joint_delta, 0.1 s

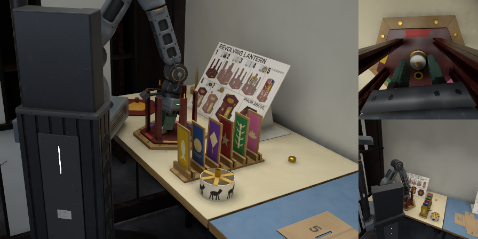R joints 81 24 138 -19 31 158, 72 -262 850, -19 17 -97, 67 75 0, 40. Torso joints 507. Base. Camera -1350 -533 1449, 92 14 -37, 16 -99 2

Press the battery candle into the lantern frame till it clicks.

R500412505534579458501 B500500500
